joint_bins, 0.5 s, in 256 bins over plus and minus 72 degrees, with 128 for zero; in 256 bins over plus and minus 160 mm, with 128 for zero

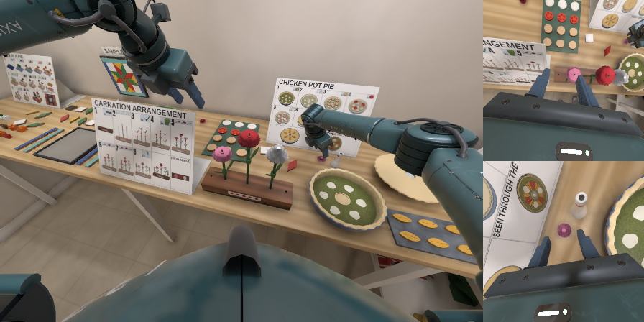R joints 81 26 -102 51 -116 80 107, 628 -340 65, 13 -48 -87, -96 -27 0, 51. L joints 113 45 -89 111 -89 79 46, 488 127 354, 46 -19 -87, -38 -93 0, 51. Torso joints 455. Base. Head 0 46. Camera 110 0 534, 70 0 -72, 0 -100 0

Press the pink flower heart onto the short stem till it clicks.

122 125 128 117 127 120 124 119 128 128 128 128 128 128 128 118 128 128 128 128 128 128
